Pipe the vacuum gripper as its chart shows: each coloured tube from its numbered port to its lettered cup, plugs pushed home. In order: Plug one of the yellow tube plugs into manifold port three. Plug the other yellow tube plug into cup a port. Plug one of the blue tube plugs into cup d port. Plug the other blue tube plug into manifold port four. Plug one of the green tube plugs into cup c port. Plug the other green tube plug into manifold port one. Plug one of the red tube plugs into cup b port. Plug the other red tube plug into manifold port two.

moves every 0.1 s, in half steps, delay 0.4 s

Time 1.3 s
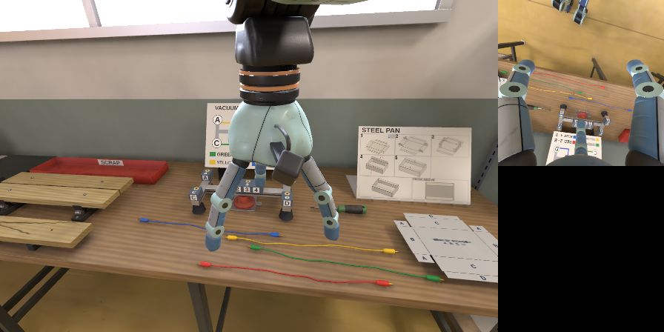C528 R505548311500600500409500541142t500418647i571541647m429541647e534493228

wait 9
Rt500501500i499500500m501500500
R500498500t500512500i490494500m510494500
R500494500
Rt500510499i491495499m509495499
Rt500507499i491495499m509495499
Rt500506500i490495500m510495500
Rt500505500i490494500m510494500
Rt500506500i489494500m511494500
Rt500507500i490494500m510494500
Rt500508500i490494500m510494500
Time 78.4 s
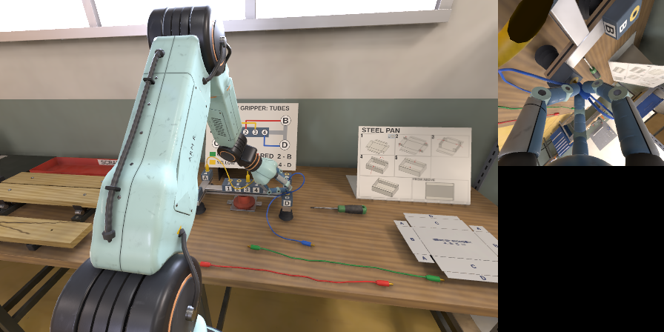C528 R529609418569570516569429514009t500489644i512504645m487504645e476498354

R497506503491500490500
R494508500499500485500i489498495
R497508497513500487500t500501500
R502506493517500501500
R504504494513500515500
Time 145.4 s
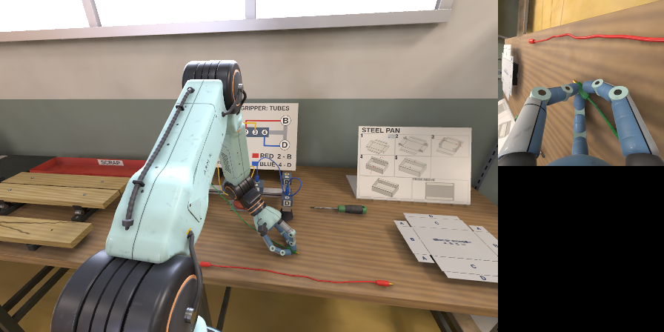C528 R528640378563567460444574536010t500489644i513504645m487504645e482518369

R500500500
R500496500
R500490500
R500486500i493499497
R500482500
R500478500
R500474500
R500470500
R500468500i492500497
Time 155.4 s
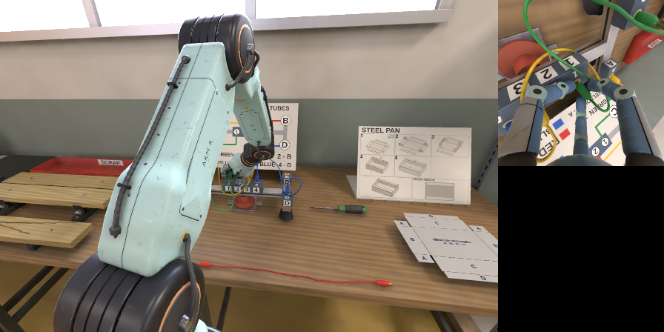C528 R479610442454572552451431553025t500481646i518511646m482511647e488501355

R499492503482500483500t500496501
R496490506474500477500t500496501
R494488508473500475500t500499500
R494490508473498475500t500501500
R496492506472498473500t500502500
R496494506470500474500
R494494508470500474500
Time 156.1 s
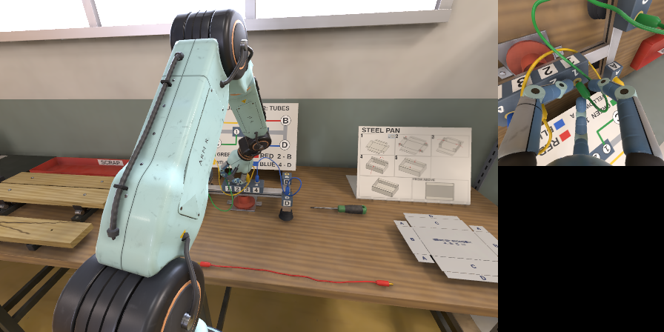C528 R478609442463584540443445562028t500477647i519511646m482511647e483499354

R494494508472500473500
R496496506472500473500
R497496505476500478500
hold
R498500501
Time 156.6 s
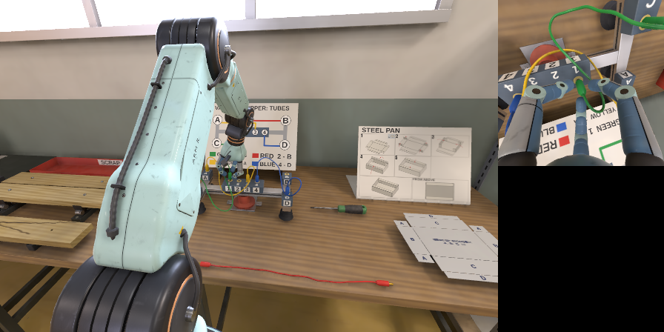C528 R478607443484597516433477571027t500479647i519511646m482511647e475503359

hold
hold
hold
R501504502
R503506501499502498500t500506500i496498500m504497500
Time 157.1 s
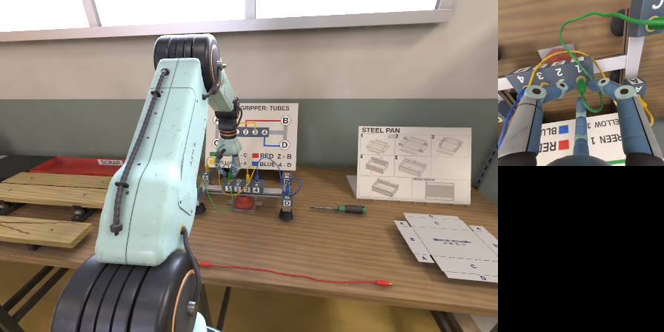C528 R477607443496600504432495573027t500479647i519511646m482511647e473507363

R502506499
Rt500506500m504497500
Rt500506500i496498500m504497500
Rt500506500i496498500m504498500
Rt500506500i496498500m505498500
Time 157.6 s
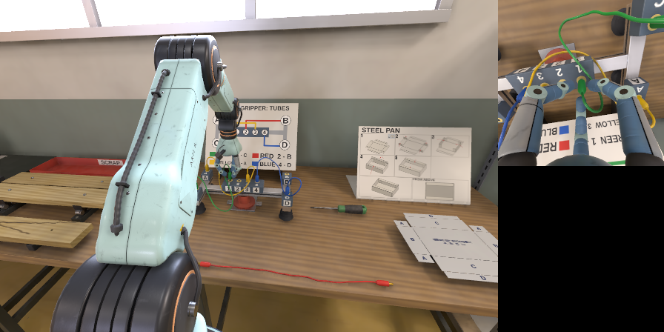C528 R478608444497600503433496574020t500483647i516509646m484509647e473507363

Rt500501500i501500500m505498500
Rt500509496i490494495m510494495
Rt500522487i474484482m526485481
Rt500527482i468481475m531482474
Rm530483475
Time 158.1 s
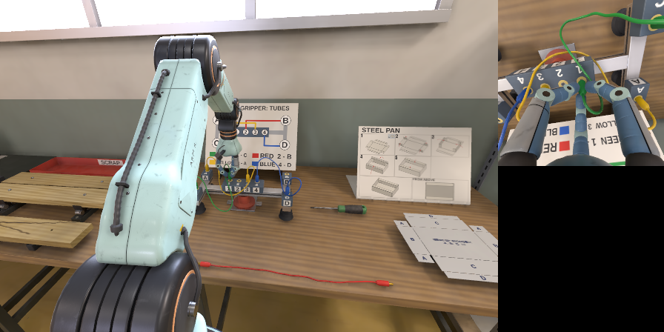C528 R478608443497600503433496574011t500489648i514508647m488507648e473507363

hold
R500500500i469482476
R500502500t500524484
hold
R500504500
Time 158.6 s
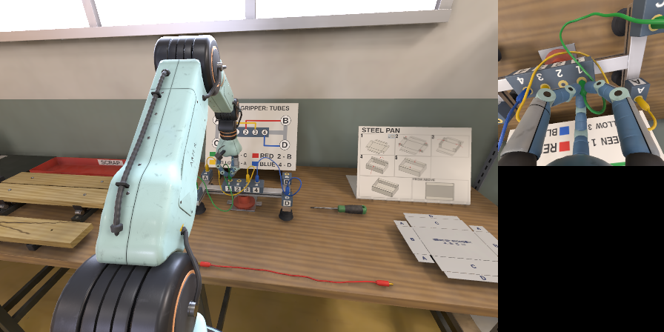C528 R478608443497600503433496574007t500492646i513508646m491505646e473507363

R500506500
R499508498t500526482i468480473m531482473
R497512499t500529480i465479469m534480469
R498516501t500531476i462477464m536479464
R500520500t500532475i461476462m537478462
R500522500
R500524500
R498520501500500500500
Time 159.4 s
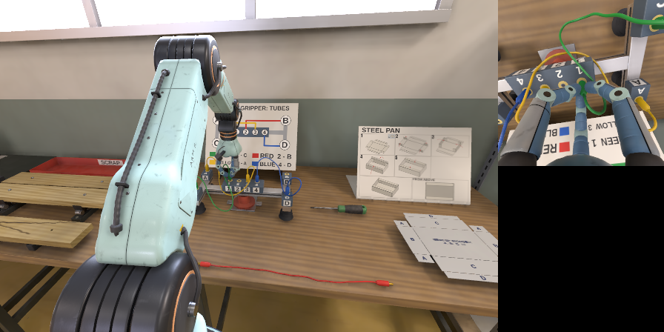C528 R478609443497600504433495574007t500492646i512508646m491505646e473508364

R498516501
R498508501
R498500501t500531476i461477463m537479463
R499498503t500522484i469482475m528484475
R499496503t500503496i489493493m508495493
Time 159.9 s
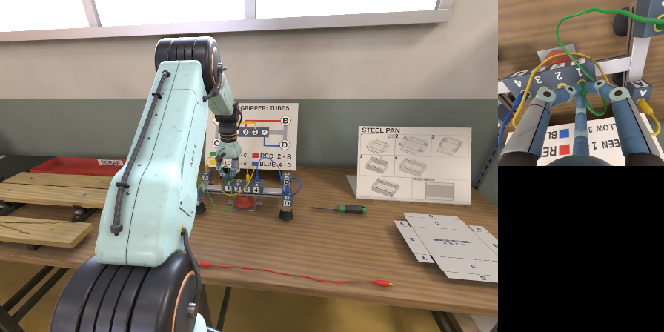C528 R478610443497600504433495574006t500492646i512508646m491505646e473508364

Rt500488500i504502499m492505500
R500496500t500487501i507504500m490507501
R500494500t500487501i508505501m489508502
R500496500t500494501i505503501m494504501
R500498500t500499500m498501500
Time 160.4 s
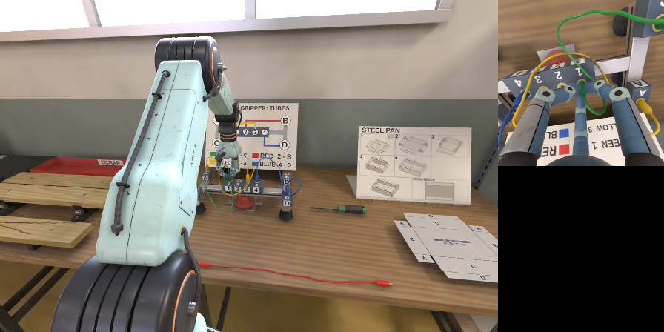C528 R477610443497600504433495574009t500489646i513507646m490505645e472508364

Rt500502500i499500500m501500500
Ri499500500
hold
hold
R500492500
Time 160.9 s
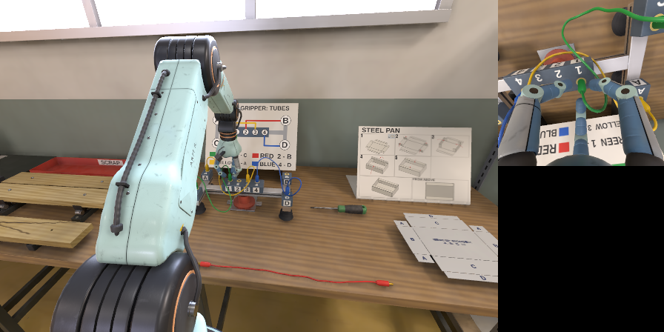C528 R478609443497600504433495574029t500478646i519511646m481512646e472507363

R500480500
R500468500
R500460500498502501500
R501452497495510504500
R501448496492520507500
R501444491489528510500
R503448484485532511500
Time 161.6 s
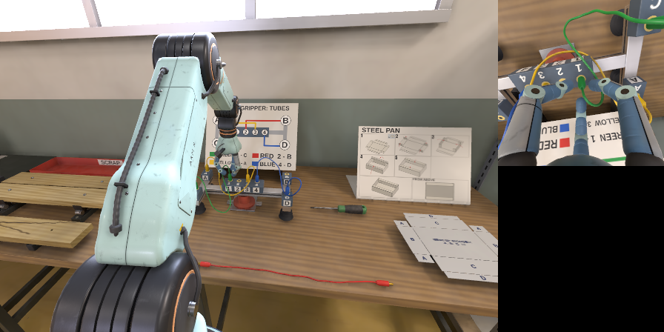C528 R478604443497600504433495574028t500478646i519511646m481511646e472505362

R503456476485534511500
R502466468487532511500
R505474456485532511500
R505484450485532511500
R503496451484532509500
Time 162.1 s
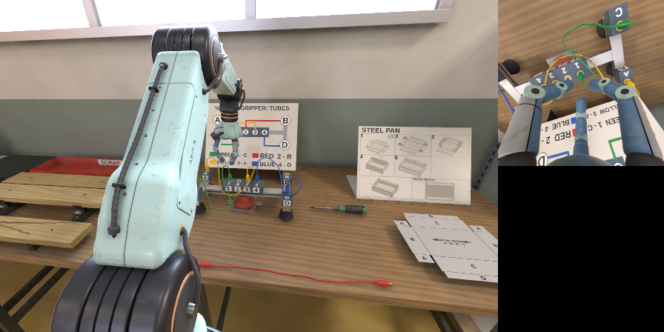C528 R478590440489599496451499587028t500478646i519511646m481511646e475503359

R502502449484532509500
R502510449484532509500
R502514449486532509500
R503518451486534509500
R503518451484534509500
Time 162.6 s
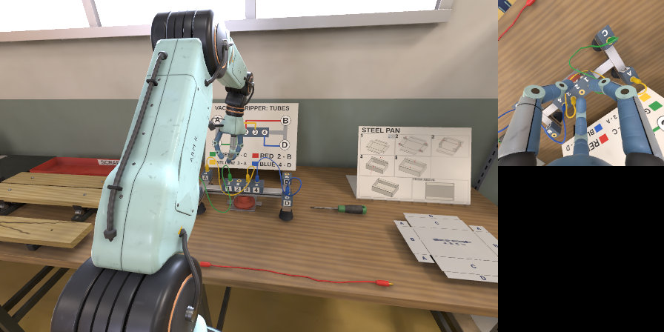C528 R478585428477597488480508598028t500478646i519511646m481511646e478497353

R503522451484532509500
R501524453486532509500
R501526453484532509500
R502526455484532509500
R501526458486532509500
